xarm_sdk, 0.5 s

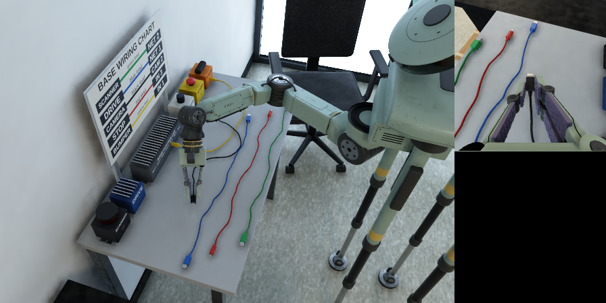R 700 238 61, -19 57 -80, 94 33 1, 16. Base. Camera 350 918 1093, 22 -63 -74, -95 -32 0
arm.set_servo_cartesian([700.2, 238.2, 61.3, 179.4, -37.0, 109.7])
arm.set_gripper_position(112)
base.move(0.0, 0.0, 0.0)

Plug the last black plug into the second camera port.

arm.set_servo_cartesian([713.1, 200.6, 67.6, 179.5, -37.3, 87.5])
arm.set_gripper_position(0)
base.move(0.2, 0.0, 0.0)
